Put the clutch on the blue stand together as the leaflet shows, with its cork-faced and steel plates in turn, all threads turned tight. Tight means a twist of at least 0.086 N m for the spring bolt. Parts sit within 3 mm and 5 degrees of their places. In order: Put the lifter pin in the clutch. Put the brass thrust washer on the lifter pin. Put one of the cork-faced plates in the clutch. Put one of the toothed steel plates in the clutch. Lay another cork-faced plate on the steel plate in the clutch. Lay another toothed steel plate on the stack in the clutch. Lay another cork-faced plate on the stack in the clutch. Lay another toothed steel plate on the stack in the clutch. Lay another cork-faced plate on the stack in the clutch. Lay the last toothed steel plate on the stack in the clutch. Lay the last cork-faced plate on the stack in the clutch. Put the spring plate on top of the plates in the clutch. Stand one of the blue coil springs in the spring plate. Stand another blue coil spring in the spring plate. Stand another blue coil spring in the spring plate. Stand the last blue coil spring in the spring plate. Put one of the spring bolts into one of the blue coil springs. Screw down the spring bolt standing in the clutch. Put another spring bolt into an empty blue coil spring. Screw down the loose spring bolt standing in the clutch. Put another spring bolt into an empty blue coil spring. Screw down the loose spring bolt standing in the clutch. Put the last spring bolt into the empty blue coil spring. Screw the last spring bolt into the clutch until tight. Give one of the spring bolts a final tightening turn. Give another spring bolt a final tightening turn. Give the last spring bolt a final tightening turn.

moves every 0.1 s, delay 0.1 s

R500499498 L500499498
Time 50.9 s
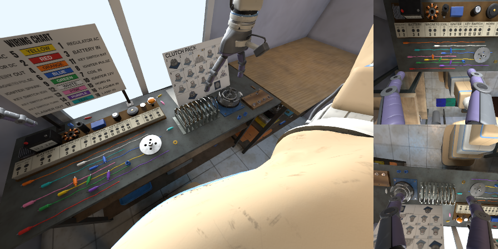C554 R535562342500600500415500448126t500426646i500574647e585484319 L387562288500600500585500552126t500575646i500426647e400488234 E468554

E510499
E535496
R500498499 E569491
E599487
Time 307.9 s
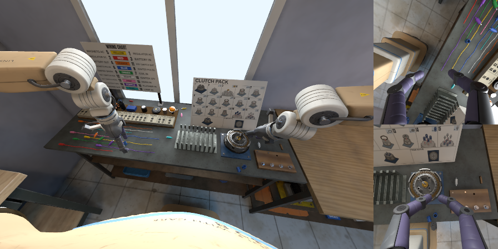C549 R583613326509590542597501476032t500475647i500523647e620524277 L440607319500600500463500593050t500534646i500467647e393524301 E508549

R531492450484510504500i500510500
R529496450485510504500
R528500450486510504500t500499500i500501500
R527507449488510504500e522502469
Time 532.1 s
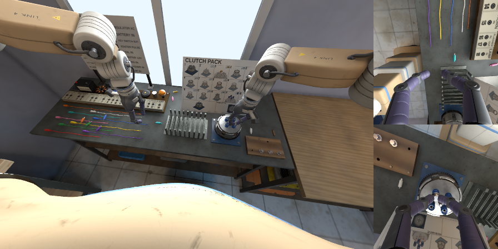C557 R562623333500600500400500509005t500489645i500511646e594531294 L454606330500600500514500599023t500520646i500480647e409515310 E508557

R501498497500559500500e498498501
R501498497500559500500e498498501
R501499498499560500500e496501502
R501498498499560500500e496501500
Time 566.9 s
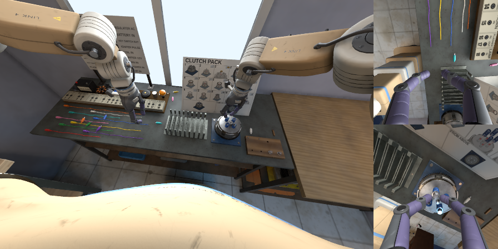C557 R555621343500600499593500538015t500484646i500516646e576524297 L454606330500600500514500599023t500520646i500480647e409515310 E508557

hold
hold
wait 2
R502499498
hold
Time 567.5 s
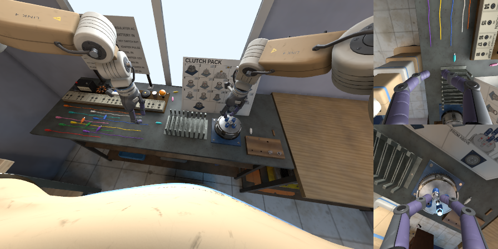C557 R555621343500600500593500537015t500484646i500516646e576523297 L454606330500600500514500599023t500520646i500480647e409515310 E508557

hold
hold
R500500498500495500500
R500502498501490500500
R500502498501489500500
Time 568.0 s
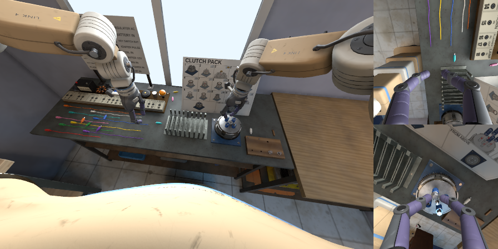C557 R555621343500600500591500542015t500484646i500516646e576523297 L454606330500600500514500599023t500520646i500480647e409515310 E508557

R501502498500491500500t500505500i500496500
R501501498500495500500
Rt500505500i500496500
Rt500499500i500495500
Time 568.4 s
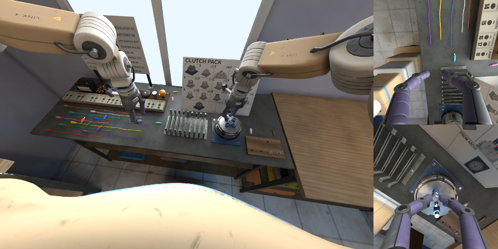C557 R555622343500600500586500551010t500487646i500513647e576524297 L454606330500600500514500599023t500520646i500480647e409515310 E508557

Rt500506497i500492497
Rt500518491i500476487
Rt500529483i500463475
Rt500531481i500461472
R501498498500504500500
R501498498500523500500t500530482i500461472e502510502
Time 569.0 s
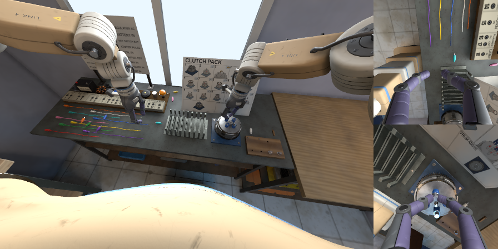C557 R555622343500600500586500551005t500488645i500510646e576524297 L454606330500600500514500599023t500520646i500480647e409515310 E508557

R501498498500543500500
R501498498500554501500
R501498498500556501500
R501498498500557501500
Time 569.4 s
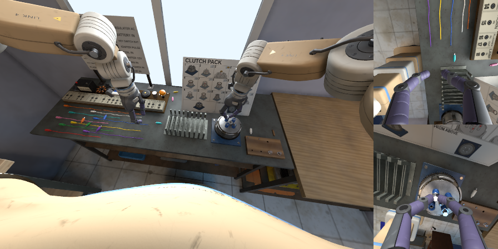C557 R555623342500600500599500490005t500488645i500510646e578529297 L454607330500600500514500599023t500520646i500480647e409515310 E508557

R501498499500556500500
R501498499500556500500
R501498498500555500500
R501498498501556501500e500506501
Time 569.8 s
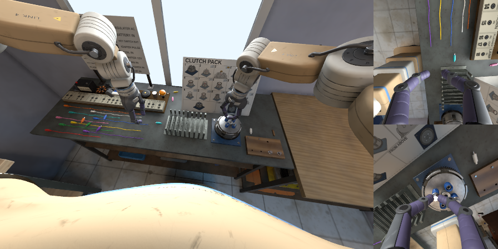C557 R555623343500600500560500420005t500489645i500511646e577534297 L454607330500600500514500599023t500520646i500480647e409515310 E508557

R502498498501556500500e499502501
R502498498500555500500e496499501
R502498498500557500500
R502498499501555500500e498501501
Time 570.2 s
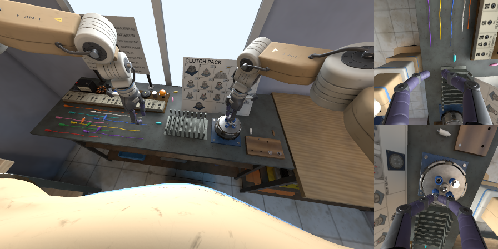C557 R555623342500600499481500402005t500489645i500511646e578534297 L454607330500600500514500599023t500520646i500480647e409515310 E508557

R502498498501556500500e499499500
R502498498501556500500
R501498498500556500500e496500499
R501498498500556500500
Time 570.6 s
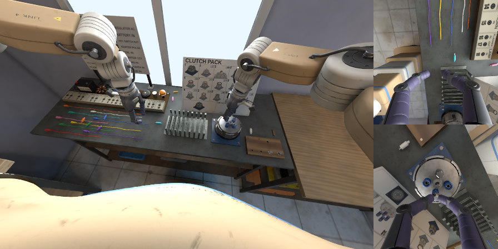C557 R555623343500600500415500448005t500489645i500511646e578534297 L454607330500600500514500599023t500520646i500480647e409516310 E508557

R501498498500556500500e496500501
R502498498500556500500e497499499
R501498498500556499500e495500499
R501498498500555499500e495500499
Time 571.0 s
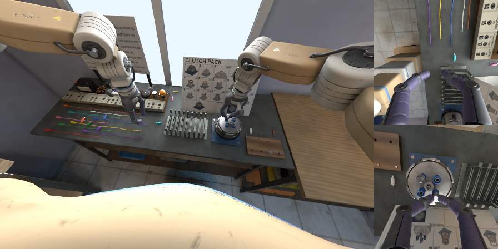C557 R555622343499600500404500528005t500489645i500511646e578534297 L454606330500600500514500599023t500520646i500480647e409516310 E508557

R501498498500555500500
R501498498500556500500t500528483i500460471e495501501
R501498498500556500500e495499501
R501498498500555500500e497499499
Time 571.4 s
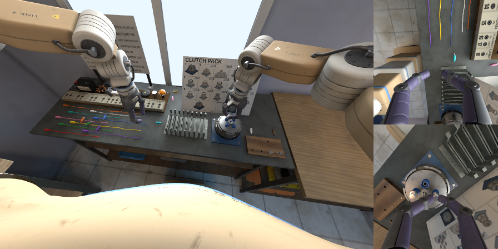C557 R555623343500600500456500590005t500489645i500511646e578534297 L454606330500600500514500599023t500520646i500480647e409515310 E508557

R501498498500552500500t500522488i500468480
R501498498500534500500t500508497i500488495
R501497498500507500500t500499500i500501500
R501496498500477499500t500497500i500503500
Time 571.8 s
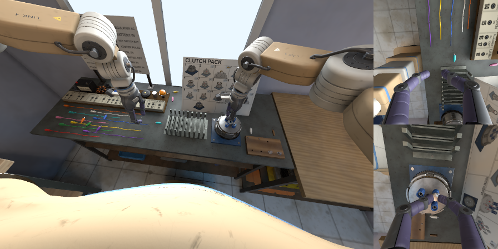C557 R555623343500600500514500599006t500488646i500511646e579535297 L454606330500600500514500599023t500520646i500480647e409515310 E508557

R501495498500454499500i500503500e494489500
R501496498500443500500e495485500
R501497497500441500500e497488501
R501498497500441500500
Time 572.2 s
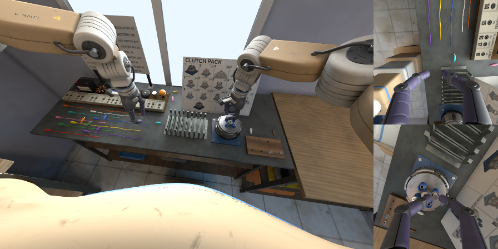C557 R555622343500600500449500586012t500485646i500514646e578530297 L454607330500600500514500599023t500520646i500480647e409516310 E508557

R501500497500442500500i500501500
R501498498500442500500t500499500
R500498498500441500500i500501500e495498500
R500499498500441500500e497503501
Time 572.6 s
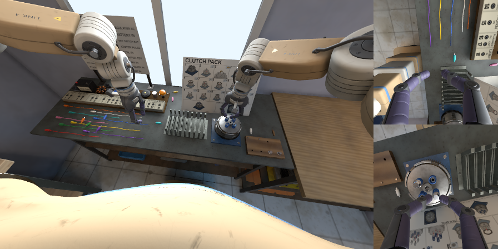C557 R555621343500600500401500517014t500485646i500515646e577526297 L454607330500600500514500599023t500520646i500480647e409515310 E508557

R501500498500441500500e498506501
R501499498500440500500
R501498498500441500500i500501500e496501500
R501498498500442500500e496504500
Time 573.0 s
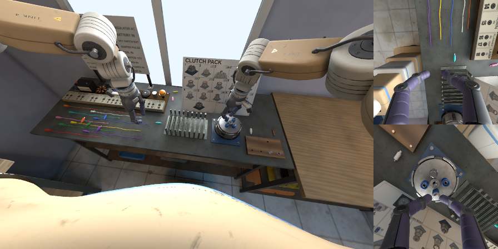C557 R555622343500600500424500435014t500484646i500515646e577526297 L454607330500600500514500599023t500520646i500480647e409515310 E508557

R501499498500441500500e497504501
R501499498501442500500e499504500
R501499498501441500500
R501499498500442500500e496500501
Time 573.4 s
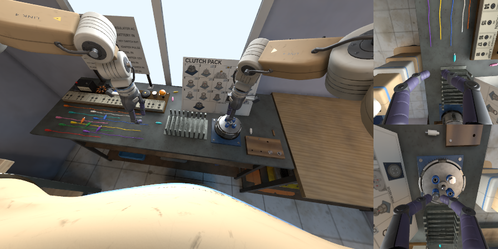C557 R555622343500600500501500400015t500484646i500516646e577526297 L454607330500600500514500599023t500520646i500480647e409515310 E508557

R500498498500441500500e496503501
R500498498500441500500e498506502
R501499498501441500500
R501499498501442500500e498499500
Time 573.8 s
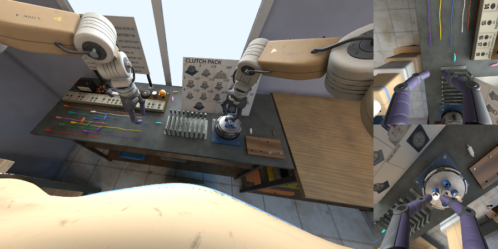C557 R555622343500600500577500436015t500484646i500516646e577527297 L454607330500600500514500599023t500520646i500480647e409516310 E508557

R501498498500440500500e497504501
R501499498500441500500
R501499498500445500500e495499500
R501498498500467500500
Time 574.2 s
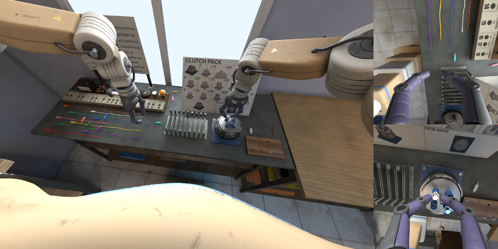C557 R555622343500600500598500518015t500484646i500516646e577526297 L454606330500600500514500599023t500520646i500480647e409515310 E508557

R501498498500488500500
hold
hold
R500501498501499500500
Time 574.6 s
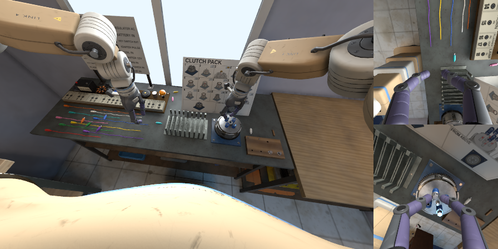C557 R555622343500600500593500538015t500484646i500516646e576525297 L454607330500600500514500599023t500520646i500480647e409515310 E508557

R500503498501497500500t500504500i500496500
R500502498500497500500
R501499498i500496500
Rt500499500i500496500
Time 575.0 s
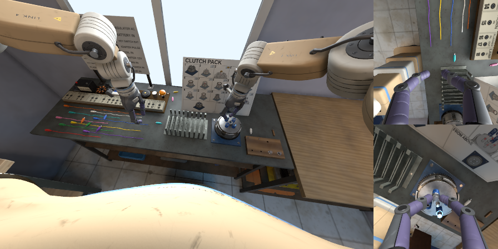C557 R554623343500600500591500540011t500487646i500514646e576526297 L454607330500600500514500599023t500520646i500480647e409515310 E508557

R501499498t500505498i500492497
Rt500518491i500476487
Rt500528484i500463475
Rt500529482i500461472
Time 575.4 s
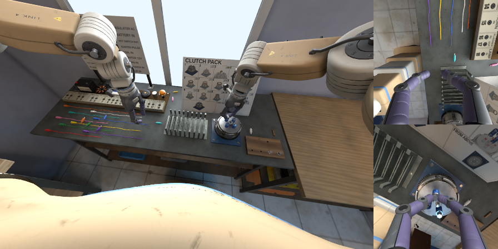C557 R555623343500600500591500541006t500488645i500511646e576526297 L454607330500600500514500599023t500520646i500480647e409515310 E508557

R501498498500504501500i500461472
R501498498500524501500t500528483
R501498498500547500500
R501498498500558500500
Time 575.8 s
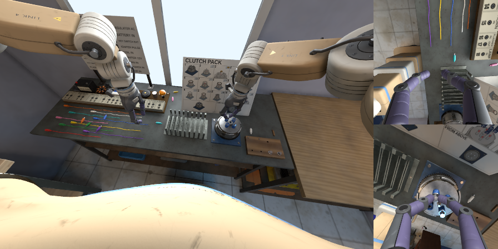C557 R555623342500600500600500506005t500489645i500511646e577528297 L454607330500600500514500599023t500520646i500480647e409515310 E508557

R501498498500558501500
R501498498500560501500
R501498498500560500500
R501498498500559500500
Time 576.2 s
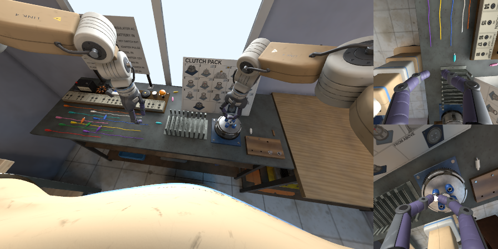C557 R555623342500600500577500436005t500489645i500511646e578532297 L454607330500600500514500599023t500520646i500480647e409515310 E508557

R501498498501559500500e499506499
R501498498501560501500e500501501
R501498498500560501500e498500499
R501498498500560500500e495500500
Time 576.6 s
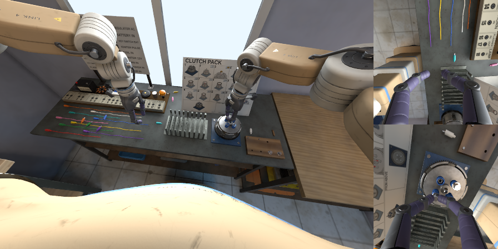C557 R555623342500600500488500401005t500489645i500511646e578534297 L454607330500600500514500599023t500520646i500480647e409516310 E508557

R501498498500559500500e497500500
R501498498501559500500e499500500
R501498498501559500500e498501501
R501498498500560500500e495501501
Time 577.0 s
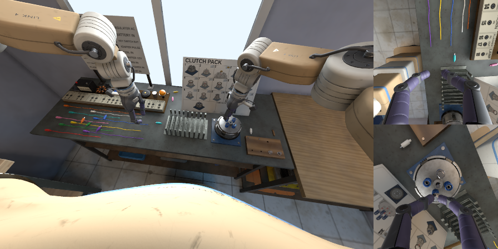C557 R555623342500600500416500445005t500489645i500511646e578534297 L454607330500600500514500599023t500520646i500480647e409516310 E508557

R501498498500560500500
R501498498500560500500e497502499
R501498498500560500500e496499500
R501498498500559500500e496499501
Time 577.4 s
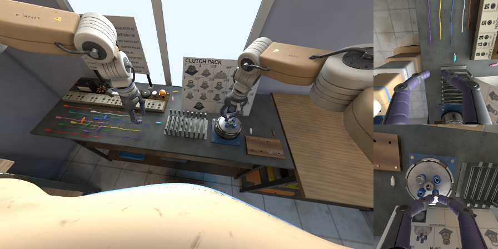C557 R555623342500600500405500531005t500489645i500511646e578534297 L454607330500600500514500599023t500520646i500480647e409515310 E508557

R501498498500558500500e497501499
R501498498500559500500e497501500
R501498498500560500500e496501501
R501498498500561500500e496502501
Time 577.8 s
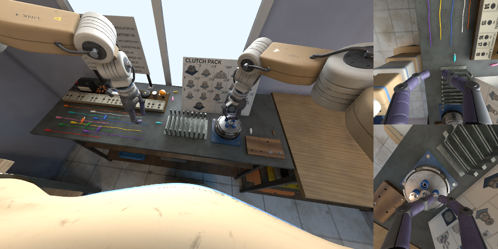C557 R555623343500600500461499592005t500489645i500511646e579534297 L454607330500600500514500599023t500520646i500480647e409515310 E508557

R501498498500557500500t500521489i500468481
R501497498500535500500t500508497i500488495
Rt500499500i500501500
Rt500498500i500502500
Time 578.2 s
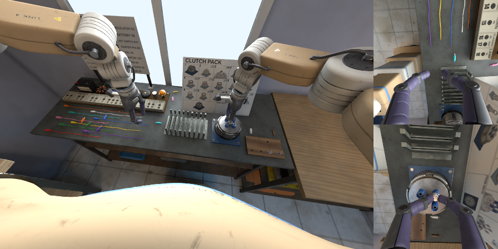C557 R555623343500600501515499599007t500487645i500511646e579536297 L454607330500600500514500599023t500520646i500480647e409515310 E508557

Ri500502500
hold
R500498498500496500500t500501499
R500497498500476500500e495490501
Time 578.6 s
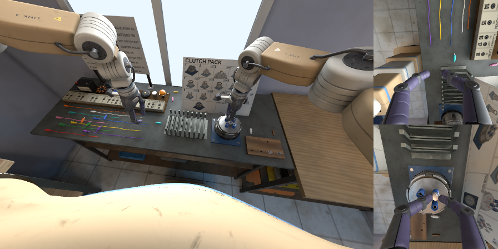C557 R555623343500600500512500599011t500486645i500513646e578535297 L454607330500600500514500599023t500520646i500480647e409515310 E508557

R500496497500454500500
R502496497500444500500
R502498498500441500500
R501499498500441500500
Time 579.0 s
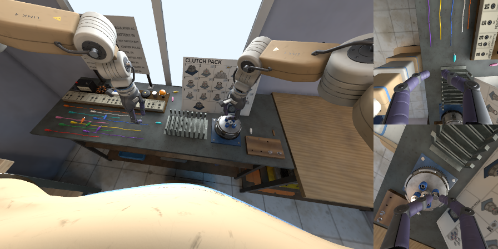C557 R555622343500600500449500586011t500486645i500514646e578531297 L454606330500600500514500599023t500520646i500480647e409515310 E508557

R501499498500442500500
R501498498500442500500i500501500
R500498498501440500500t500499501e496499499
R501499497501441500500i500501500e499504499
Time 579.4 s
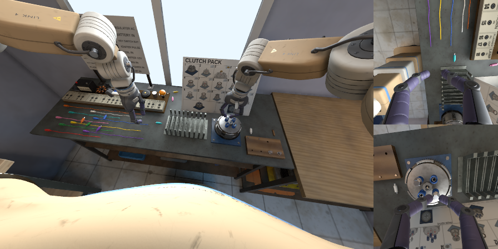C557 R554622343500600500400500506012t500486645i500514646e577527297 L454607330500600500514500599023t500520646i500480647e409515310 E508557

R502500497500441500500e498505500
R501499498500441500500t500499500e496503500
R500498499501441500500t500499500i500501500e497501500
R500498498501441500500e498502500
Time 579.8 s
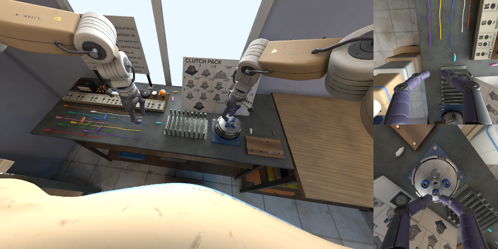C557 R555622343500600500431500428013t500485645i500515646e577527297 L454607330500600500514500599023t500520646i500480647e409515310 E508557

R501498498500440499500e495503501
R501499498500441499500t500499500
R501499498500442500500e497501501
R501498498500442500500e499504501
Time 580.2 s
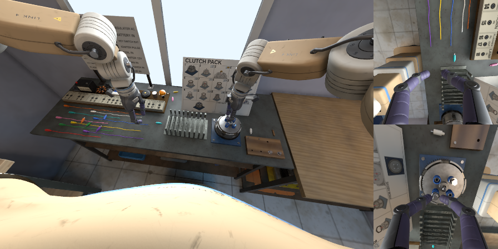C557 R555622343500600500511500401015t500484646i500515646e577526297 L454607330500600500514500599023t500520646i500480647e409515310 E508557

R501499498501441500500e500505500
R501499498501441500500
R501499498500441500500e497502501
R500499498500441500500e497504501
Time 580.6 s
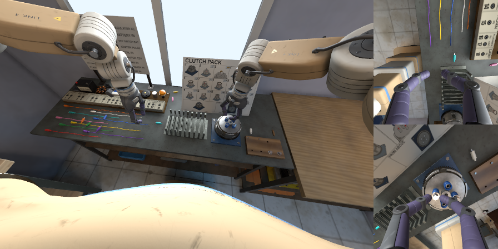C557 R555622343500600500583500444015t500484646i500515646e577527297 L454607330500600500514500599023t500520646i500480647e409516310 E508557

R501499498500440500500e498503501
R501498498500442500500e496501500
R501498498500445500500
R501498498500465500500
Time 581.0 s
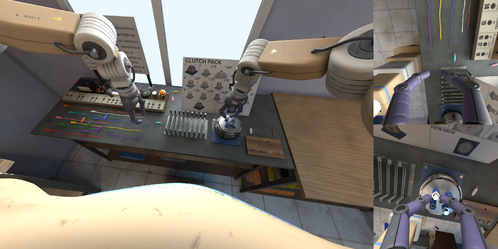C557 R555622343500600500596500527015t500484646i500515646e577526297 L454607330500600500514500599023t500520646i500480647e409515310 E508557

hold
R501499498501498500500
hold
hold
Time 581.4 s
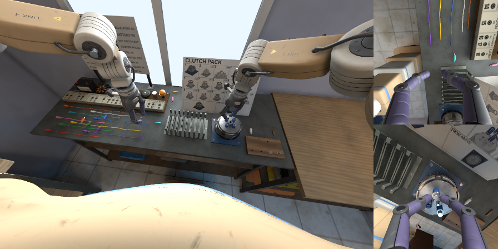C557 R555622342500600501593500538015t500484646i500515646e577525297 L454606330500600500514500599023t500520646i500480647e409515310 E508557

R501501498500500500500
R501502499499499500500t500504501i500496501
hold
Rt500504500i500496500
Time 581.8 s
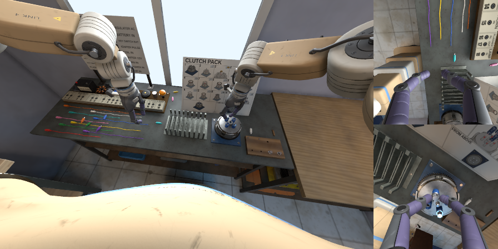C557 R555623343500600500592500539011t500486646i500513647e576526297 L454607330500600500514500599023t500520646i500480647e409515310 E508557

R500499498t500500499i500494500
R501499498t500506498i500491497
Rt500518492i500475487
Rt500529484i500462474
Rt500531481i500459469
R501499498501504500500t500531481i500459470
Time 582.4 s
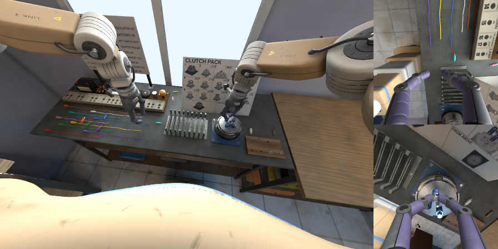C557 R555623343500600500592500538005t500488646i500510646e576526297 L454607330500600500514500599023t500520646i500480647e409515310 E508557

R501499498501524500500
R501499498500546501500t500530482
R501499498500557501500
R501499498500558501500
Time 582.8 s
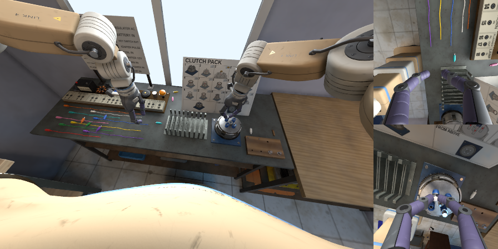C557 R555623343500600500600500493005t500489646i500510646e577529297 L454606330500600500514500599023t500520646i500480647e409515310 E508557

R500499498500558501500
R500499499500559501500
R500499499500559500500
R500499498500560500500e496507499
